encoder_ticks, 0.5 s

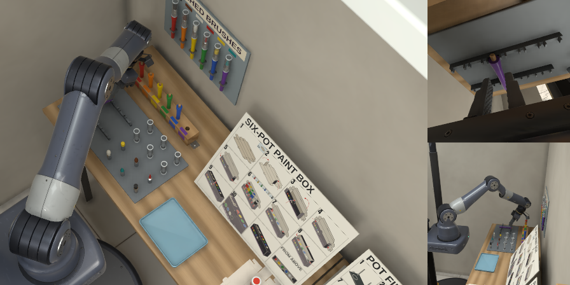R joints -31 66 52 16 88 28, 468 317 66, -50 2 -87, -3 -100 -1, 22. Torso joints 510. Base. Camera 8 -443 1509, 37 27 -89, 74 -66 11
1695,2797,2635,2228,3052,2370,22,510,0,0,2048

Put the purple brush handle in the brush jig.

1686,2809,2684,2234,2991,2362,22,510,0,0,2048
